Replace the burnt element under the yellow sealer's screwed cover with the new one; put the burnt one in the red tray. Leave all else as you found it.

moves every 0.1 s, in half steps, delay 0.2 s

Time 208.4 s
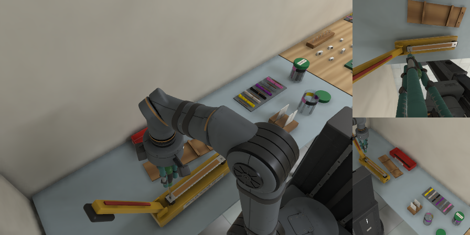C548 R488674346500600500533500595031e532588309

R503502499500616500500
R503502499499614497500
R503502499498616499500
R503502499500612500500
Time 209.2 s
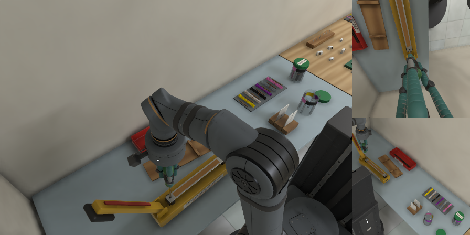C548 R489674346499600500593501463031e532589306

hold
hold
R500498500500506500500
R500494500500512500500
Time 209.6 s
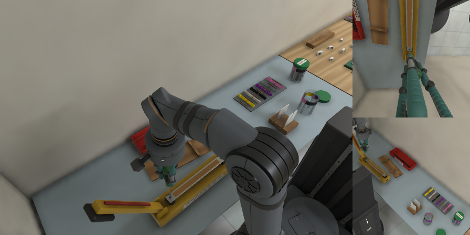C548 R489674346499600500599501487030e532589307

R500480500500510500500
R500466500
R500462500
R500468500
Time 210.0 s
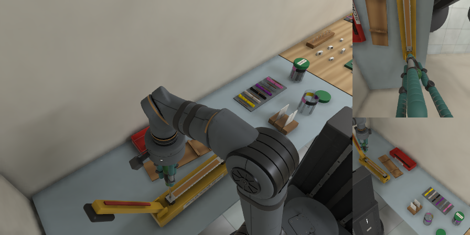C548 R489672346499600500598501482030e532589306

R500480500
hold
hold
hold
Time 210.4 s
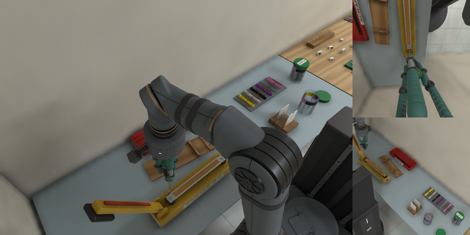C548 R489665346499600500598501481030e533589306

hold
R514502525502520505500
R530506551505542512500
R548508574507562517500
R555510586510572521500
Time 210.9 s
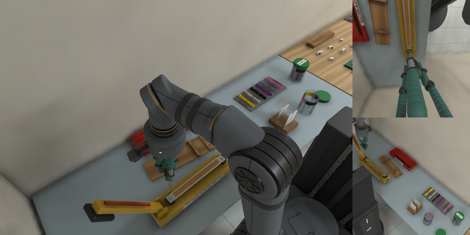C548 R490665348498600501597502476030e534589306

R557516592509576522500
R557520592506576523500
R557520594502574526500
R557522594501574530500
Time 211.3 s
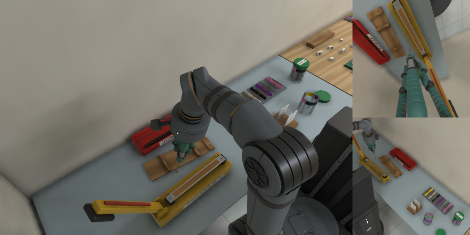C548 R501668366485598510571518432030e538588307

R556524593497574532500
R555524595496572534500
R555526595493570535500
R553528594491568536500
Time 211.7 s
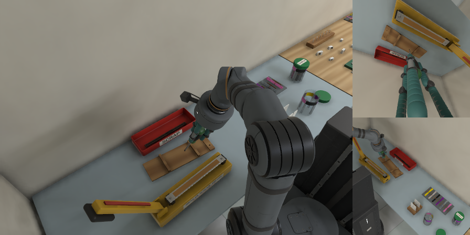C548 R513673386472594521519527406030e540588315

R551530593489568539500
R550530595487566543500
R549530592485562542500
R546534591485558542500
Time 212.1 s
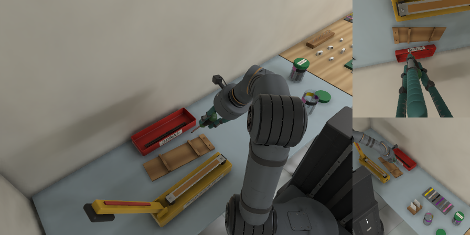C548 R524679407461586532463516409031e544590331

R542544589484554544500
R541554583484550544507
R537562568486542540500
R531566549493530535500
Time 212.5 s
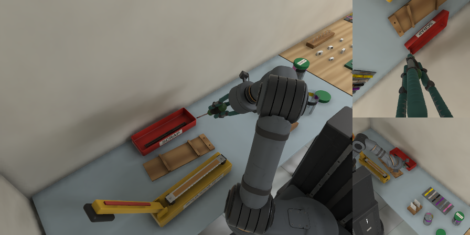C548 R535688427451577541426488434031e554597351

R525566522505518530500
R522566500511510526500
R523566485513504518500
R525568477507500508510
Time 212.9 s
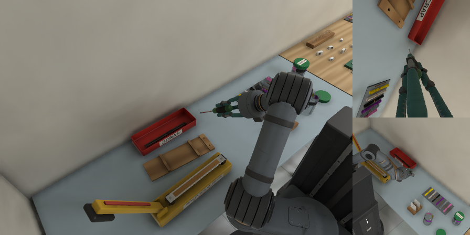C548 R542702438442565549419463454031e567610366

R527570473496500495500
R527570473486500484497
R518548482486500484500
R509528491490500488500
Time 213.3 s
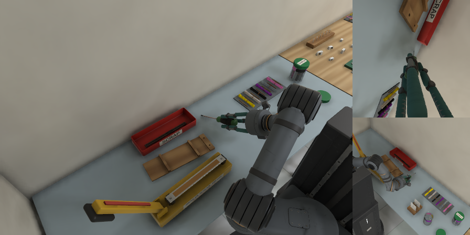C548 R548716434438558553421459453037e577623370

R508520493493498492500
R508520493494498495515
hold
hold
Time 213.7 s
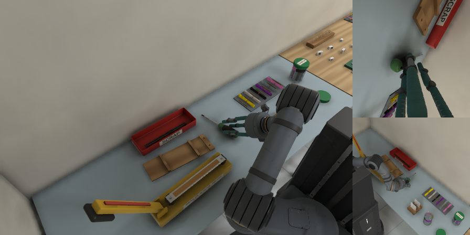C548 R550721432442565550419462455037e577622370

hold
R498500499
hold
hold
